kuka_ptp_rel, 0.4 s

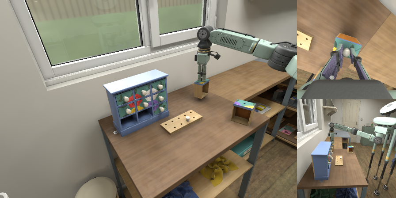R joints 51 101 -81 51 93 -104 -8, 827 -275 144, 0 0 -100, 17 -99 0, 19. Torso joints 569. Base. Camera 478 603 528, 59 -65 -48, -77 -63 -10

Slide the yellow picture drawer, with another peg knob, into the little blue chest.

PTP_REL {A1 -0.09, A2 1.54, A3 -1.61, A4 7.32, A5 -2.86, A6 -1.01, A7 -1.69}
GRIP(0.0)
